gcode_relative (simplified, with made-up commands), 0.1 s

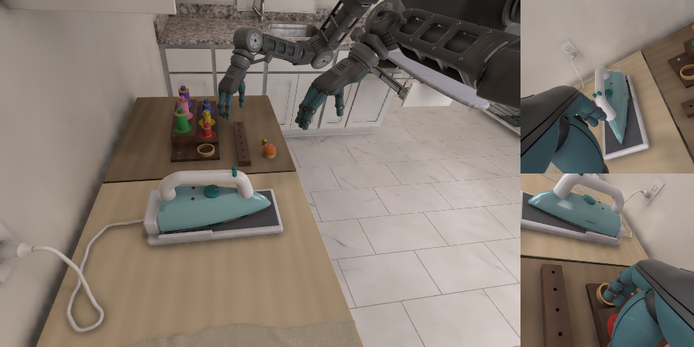R 500 -260 122, -1 -1 -100, 83 56 -1, 77, tips 15 0 125, 24 93 125, 6 93 125, -10 40 66. L 395 60 254, 0 0 -100, -100 0 0, 96, tips 15 12 123, 21 -106 124, 4 -106 125, -13 -107 122. Base. Camera 778 494 567, -34 -65 -68, -91 42 6

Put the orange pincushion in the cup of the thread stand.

T1 G91 G1 X-11.4 Y20.0 Z-6.3 A0.2 B-0.3 C0.0 S77.3
